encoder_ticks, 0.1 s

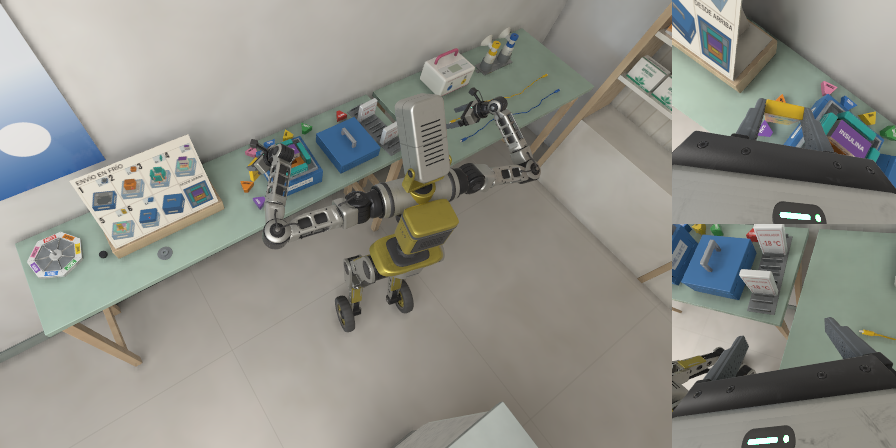R joints -13 75 37 113 -78 78 -22, 411 -371 236, 51 44 -74, 65 -76 0, 107. L joints 73 100 -60 123 -118 80 64, 392 508 244, 51 43 -74, 64 -77 -1, 49. Torso joints 435. Base. Camera -578 619 1509, 43 -22 -87, -32 -94 8
1895,2906,2468,3338,1160,2931,1793,107,2878,3188,1364,3447,706,2963,2774,49,435,0,0,2048

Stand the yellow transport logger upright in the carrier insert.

1895,2906,2468,3338,1160,2931,1793,107,2875,3146,1380,3476,722,2940,2736,39,435,0,0,2048
